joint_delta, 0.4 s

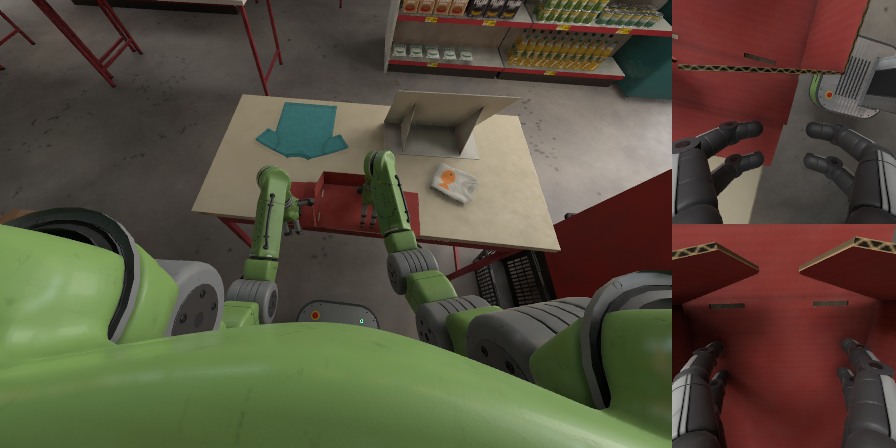R joints -16 10 25 63 138 122 -26, 527 -67 15, 0 0 -100, -100 -1 0, 126, tips 19 -74 146, 18 72 147, -18 72 147, -18 -75 146. L joints 3 -21 46 78 51 -130 58, 428 197 28, -1 -7 -100, -97 -22 2, 41, tips 18 29 131, 18 -29 131, -18 -29 131, -18 29 130. Torso joints 753. Base. Camera 93 8 777, 42 5 -91, 11 -99 0

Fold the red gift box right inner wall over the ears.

R493459506533500497508500t500503502i500499501m500498501r500504501 L500501501499501499501499t500501500i500500500m500500499r500500501
